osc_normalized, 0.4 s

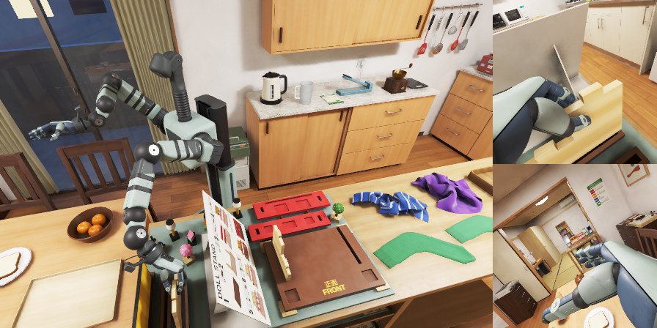R 587 -136 458, 87 49 -8, 49 -87 8, 81, tips 13 -10 103, 18 89 104, 3 90 105, -11 90 102. L 498 571 169, 33 46 -82, 81 -58 0, 7, tips 13 -29 104, 17 -49 105, 3 -48 105, -10 -47 102. Base. Camera 570 1002 942, -53 -59 -62, -73 69 -3

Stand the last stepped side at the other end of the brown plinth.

[-0.002, -0.002, 0.001, 0.000, 0.000, 0.000, -1.00, 0.000, 0.000, 0.000, 0.000, 0.000, 0.000, 0.000, 0.000, 0.000, 0.000, 0.000, 0.000, 0.068, 0.006, 0.308, 0.001, -0.005, -0.420, 1.00, 0.000, 0.000, 0.000, 0.000, 0.000, 0.000, 0.000, 0.000, 0.000, 0.000, 0.000, 0.000, 0.000, 0.000, 0.000]
